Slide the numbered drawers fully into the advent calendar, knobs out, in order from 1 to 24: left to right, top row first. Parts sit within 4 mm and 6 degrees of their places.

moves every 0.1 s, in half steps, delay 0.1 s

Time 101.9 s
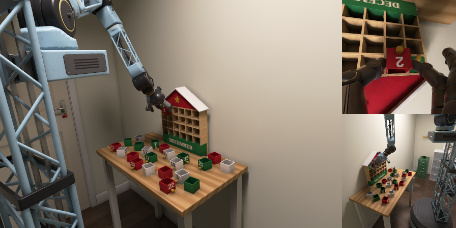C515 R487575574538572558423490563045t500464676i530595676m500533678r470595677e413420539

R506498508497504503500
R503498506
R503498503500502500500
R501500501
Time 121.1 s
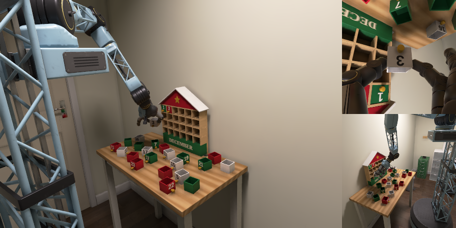C515 R470590570519570568405496530045t500465676i530596676m500533678r470595676e399443545

R562436424508536494500
R561440431505534494500
R559450451505526494500
R556462475504520496500
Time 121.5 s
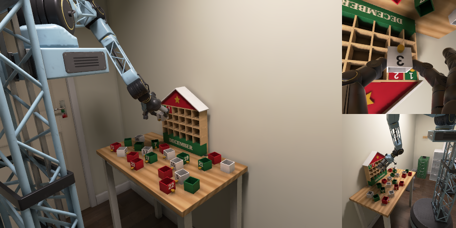C515 R482577556536566565414498550045t500465676i530595676m500533678r470595676e402435544

R550480502503512497500
R542492520
R525500517
hold
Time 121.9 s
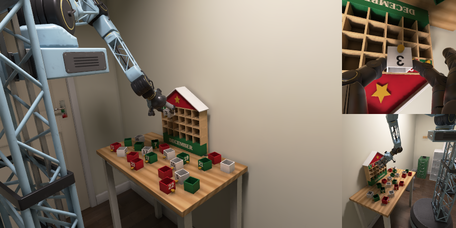C515 R491575558540565564416498555045t500465676i530595676m500533678r470595676e406433544

hold
hold
hold
hold
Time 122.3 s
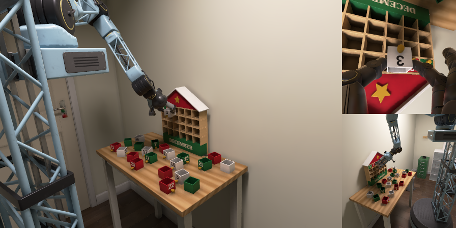C515 R491575558541565564416498555045t500465676i530595676m500533678r470595676e406433544

R501500501
R506502503
R509502505503500500500
R512502505
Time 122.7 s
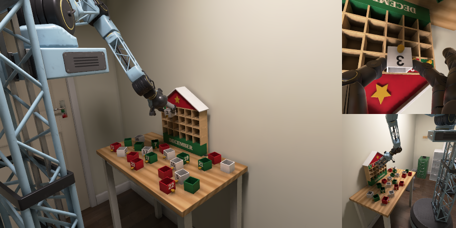C515 R492575559541565565416498555045t500465676i530595676m500533678r470595676e406434544

R510502504
R510502504
R510504504
R512502505499502501500
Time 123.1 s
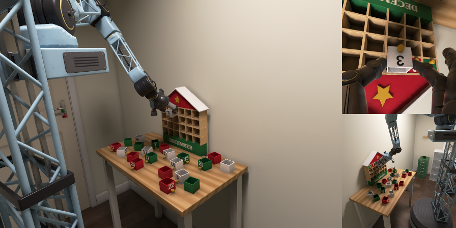C515 R494576560541564565416498555045t500465676i530595676m500533678r470595676e408435544

R509498508495504506500
R507494510490508507500
R505494510490510507500
R505494510492510509500
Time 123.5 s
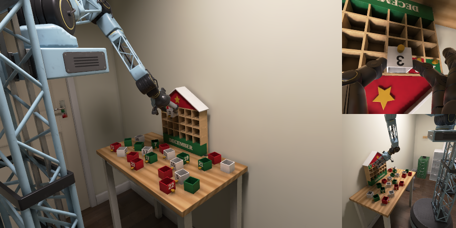C515 R495575561541569560419497559045t500465676i530595676m500533678r470595676e410430543

R506494511493508507500
R509494511495508506500
R507496510495508506500
R506496508496506504500
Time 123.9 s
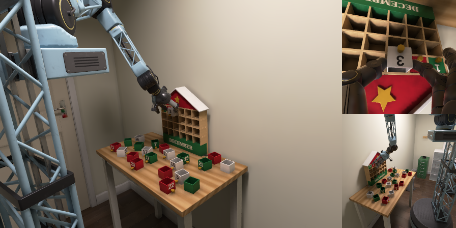C515 R496575563541573555423495564045t500465676i530595676m500533678r470595676e412424541

R506496508499504501500
hold
hold
hold
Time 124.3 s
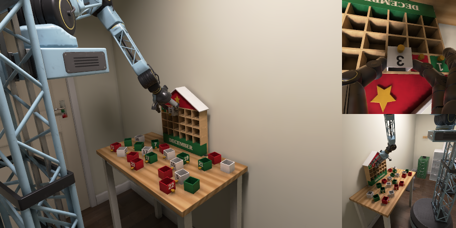C515 R497574564541574553424495565045t500465676i530595676m500533678r470595676e412423541

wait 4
Rt500506499m500490498
Rt500501500m500499500
Rt500499500m500501500
hold
Rt500499500m500500499
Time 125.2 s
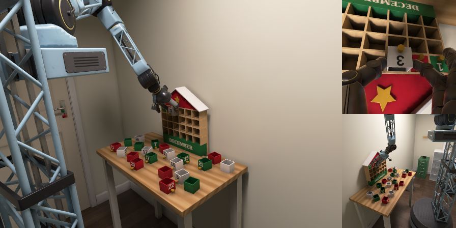C515 R497574564541574553424495565048t500464676i530595676m500535678r470595676e412423541

Rt500499500m500501500
Rt500495500m500504500
Rt500493500i500514492m500506500r500514493
Rt500494500i500517491m500504500r500517491
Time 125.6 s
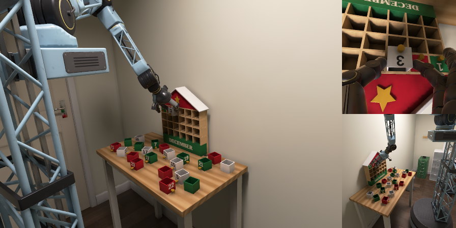C515 R497574564541574553424495565053t500461676i530595676m500537678r470595676e412423541

Rt500497500i500517490r500517490
R494498492502500504500i500516489r500516489
R479498478503500514500i500512491r500513490
R465496473504498520500i500510492r500510492
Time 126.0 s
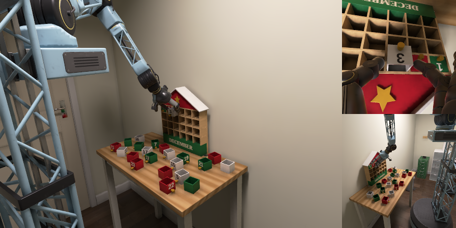C515 R496574563540574554424494565060t500457676i530617664m500540678r470617663e415421540

R455496480504498523500
R452496502503498517500i500503497
R454496529502498510500r500502499
R469498542
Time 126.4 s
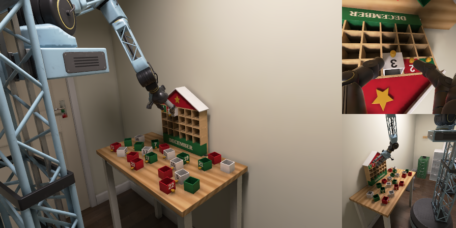C515 R487574561530577556425482564060t500457676i530623658m500540678r470624658e419415537

R496496540i500503497
R517496532
R528496526
R528496523r500502498
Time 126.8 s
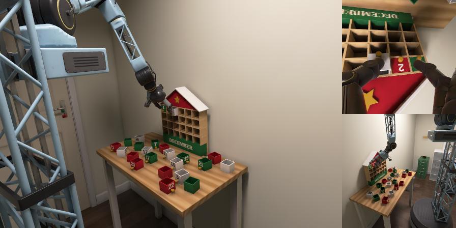C515 R487573569529578556425482564060t500457676i530622660m500540678r470623658e420414537

R526496522
R522496518e511502500
R513498509
hold
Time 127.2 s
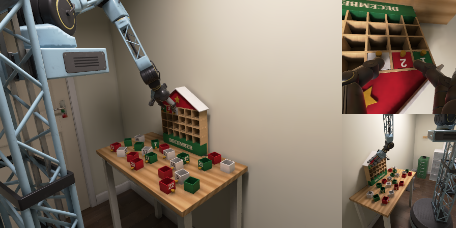C515 R491573572529578556425482564059t500458676i530622660m500540678r470623659e422414536

hold
R481498485
R463500463
R471514435494500503500
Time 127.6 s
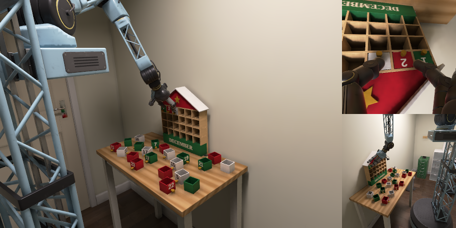C515 R489573571528578556425481564059t500458676i530622660m500540678r470623659e420413537

R500530418490504507500
R538544409485506513500
R560552406481506515500
R570554407479506516500
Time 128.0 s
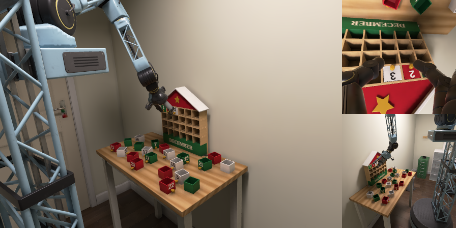C515 R491579554526583549429482568060t500458676i530622660m500540678r470623659e432416536

R571556405481508518500
R574556405481508518500e629522464
R573556407481508518500e629522455
R570554407481508521500e632526445
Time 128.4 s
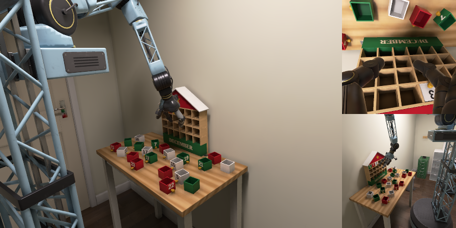C515 R505591534517592536434484573060t500458676i530622660m500540678r470623659e457421529

R572552411482508519500e611536453
R573554409482508519500e600540454
R571556408482508519500e605540442
R571552408482508519500e609544432
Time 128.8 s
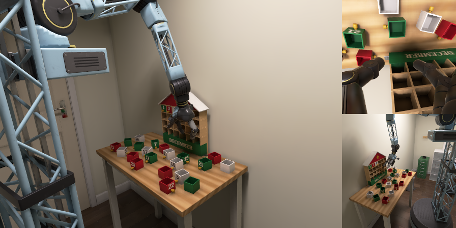C515 R519603516506597523440485579060t500458676i530622660m500540678r470623659e480429519

R569552411485508519500e588550443
R558544426488506516500
R542534446491506513500
R523518469493504507500
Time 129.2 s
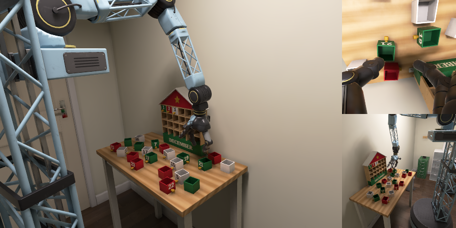C515 R531613499495599514446485583060t500457676i530622660m500540678r470623659e494439510

R508508486
hold
hold
hold
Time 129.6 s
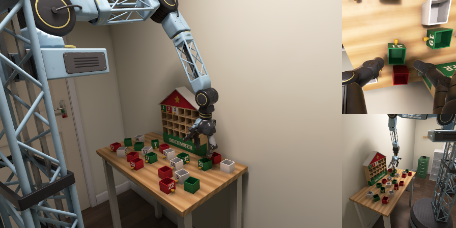C515 R533615496493599512448486584060t500457676i530622660m500540678r470623659e494441510

hold
hold
R500500503
hold
R499500501
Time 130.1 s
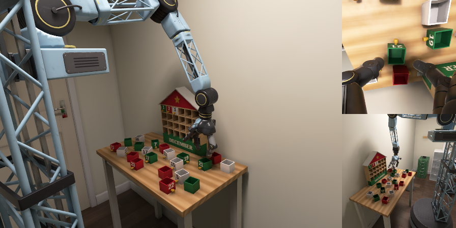C515 R533615496493599512448486584060t500457676i530622660m500540678r470623659e494441510

hold
hold
hold
R501506501
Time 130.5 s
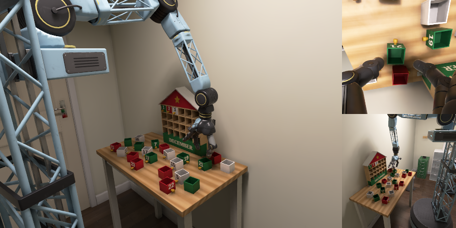C515 R533615496493599512448486584060t500457676i530622660m500540678r470623659e494441510

R503510503
R503512503
R503512503
R501512501
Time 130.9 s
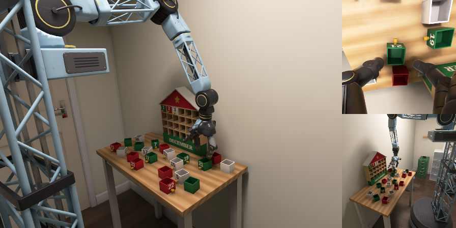C515 R534617497493599512448486584060t500457676i530622660m500540678r470623659e495444510

R504510501500502500500
R504510501
R503510503
R501512501
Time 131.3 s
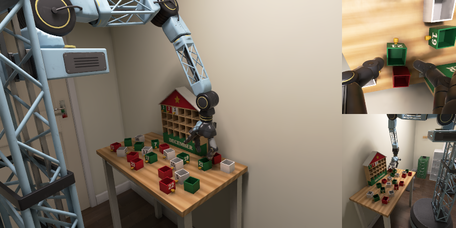C515 R534619497493599512449486585060t500457676i530622660m500540678r470623659e495446511

R503512503
R501512501
R501512501
R500512500
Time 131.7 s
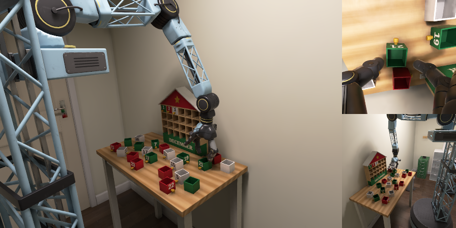C515 R535622497493599512449486585060t500457676i530622660m500540678r470623659e495448511

R500510500
R500510500
R500512500
R500512500
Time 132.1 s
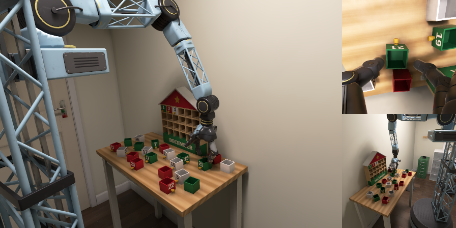C515 R535624497493599512449486585060t500457676i530622660m500540678r470623659e496451510

R500512500
R500512500
R500512500
R500512500
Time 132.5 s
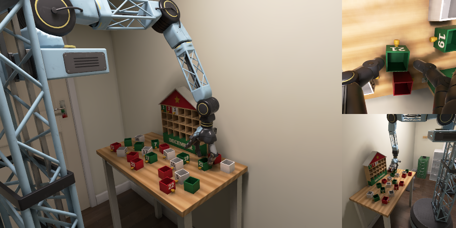C515 R535627497493599512448486585060t500457676i530622660m500540678r470623659e496453510

R500512500
R499512499
R499512499
R500512500
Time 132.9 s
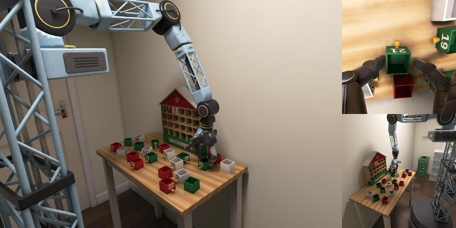C515 R535629497493599512448486585060t500457676i530622660m500540678r470623659e497455510

R500512500
R500510500
R500508500
hold
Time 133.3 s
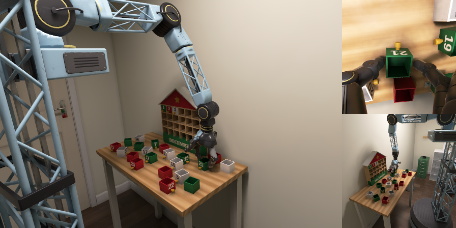C515 R535631497493599512448486585060t500457676i530622660m500540678r470623659e497457510

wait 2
Rt500503500i500503497m500497500r500502498
Rt500505500m500495500
hold
Rt500505500i500503497m500495500
Rt500505500m500495500
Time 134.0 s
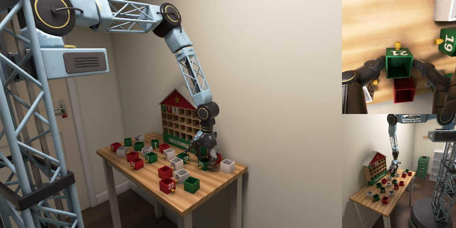C515 R535632497493599512448486585052t500461676i530621660m500536678r470622660e497457510

Rt500502500i500503497m500498500
Rt500503499i500501499m500496499r500499500
Rt500503499i500499501m500495499r500498502
Ri500498501r500497502
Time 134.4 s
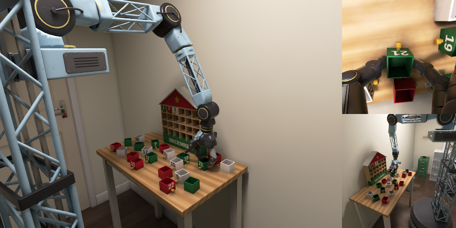C515 R535632497493599512448486585048t500463676i530619662m500534678r470618662e497457510

Ri500498501r500499501
hold
Ri500494504r500501499
hold
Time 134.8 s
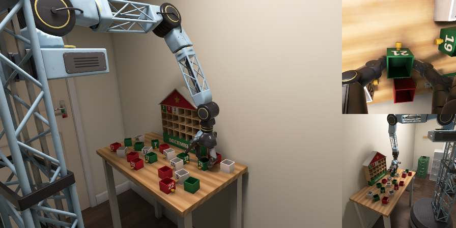C515 R535632497493599512448486585048t500463676i530616664m500534678r470616664e497457510

R500482500t500505499i500493505m500492498r500499501
R500452500t500506499i500492505m500491498r500494504
R501424499i500492505r500492506
R501408493i500492505
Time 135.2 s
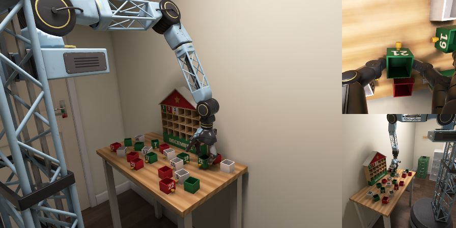C515 R535623497493599512449486585047t500464676i530607670m500533678r470612667e496450510

R506422467500490500500i500492505r500494504
R511454426500478500500i500492504r500498501
R514502409499474501500e544504456
R513540430499482501500i500496502r500498501
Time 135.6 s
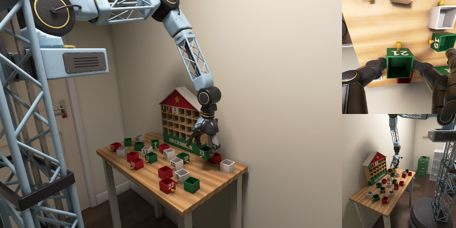C515 R537613485492599511439486578047t500464676i530598675m500533678r470607671e499441505

R506562464499490501500i500497501r500496502
R500568489
R499562499r500495502
R499558499r500495502
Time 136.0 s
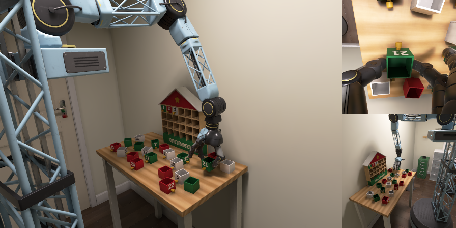C515 R537626481491599510435486575047t500464676i530595676m500534678r470603673e504453502

R500544500r500495502
Rr500494503
hold
R499500499
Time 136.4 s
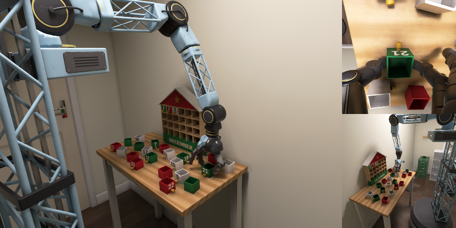C515 R537632481491599510436486575046t500464676i530595676m500534678r470596676e504458502

hold
R500500500t500503499m500496499
Rt500499500m500499500r500501499
Rm500501500
Rt500499500
Rt500499500m500501500r500501500
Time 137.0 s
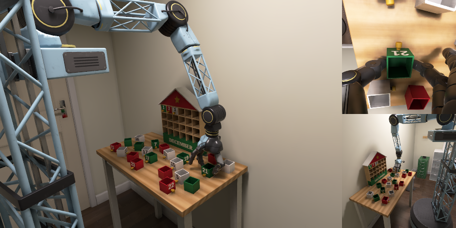C515 R537632481491599510436486575050t500462676i530595676m500536678r470596676e504458502

Rt500498500m500501500
Rt500494500i500502499m500505500r500502499
Rt500495500i500515492r500514492
Ri500520489r500517490
Ri500517490r500516490
Ri500514490r500514490
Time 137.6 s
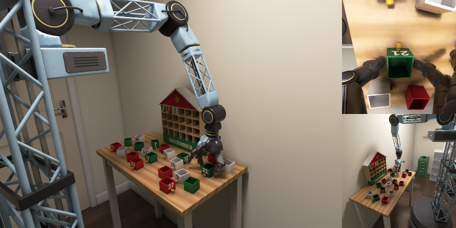C515 R537632481491599510436486575059t500458676i530612667m500540678r470611667e504458502

Ri500512491r500512491
hold
Ri500505496r500505496
hold
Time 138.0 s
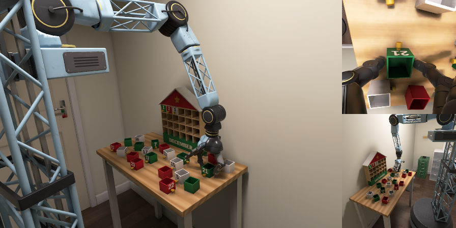C515 R537632481491599510436486575059t500457676i530624658m500540678r470623658e505458502

R500484500i500501499
R500456500r500501499
R505432507504492496500
R509428519511478488500
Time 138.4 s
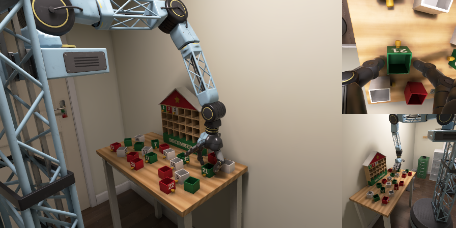C515 R538624481492599511434486574059t500457676i530624657m500540678r470624657e504450502

R514444529516466482500e498440490
R517470532519462482500e486482512
R517488535522460482500e474518534
R520496540526454481500e481536529
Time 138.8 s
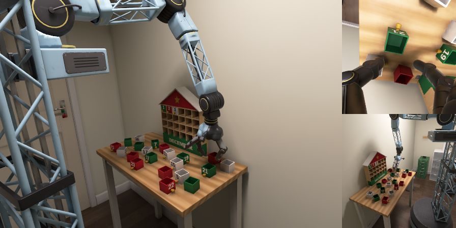C515 R541616488500597523416487553059t500457676i530625657m500540678r470624657e501445504

R526496546533446479500e504534501
R530498547539440482500e530536471
R534498548543438486500e546542450
R533500550545438493500e552554441
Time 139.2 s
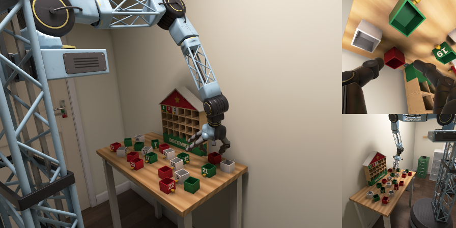C515 R547615498498589546401491512059t500457676i530625657m500540678r470624657e505452501

R532500551545440498500
R530498544540446501500
R524500533533458503500
R514498521521472503500
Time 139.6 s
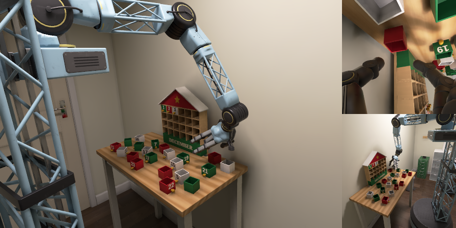C515 R552615508477574563404494472059t500457676i530625657m500540678r470624657e513465490

R506500508
hold
hold
R499500499
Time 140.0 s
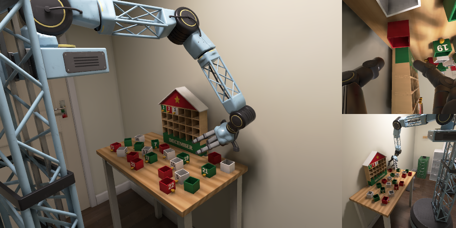C515 R553615509472571565406494466059t500457676i530625657m500540678r470624657e514468488

R496512504501500499500
R489534515
R487552517
R492558512
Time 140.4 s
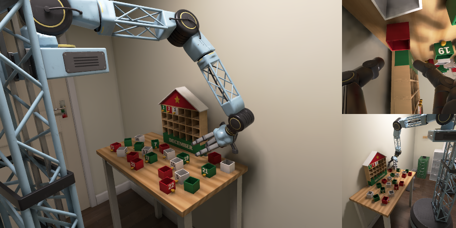C515 R551621511473571565406495466059t500457676i530625657m500540678r470624657e514473488

R497554503
R500552500
R500540500
hold
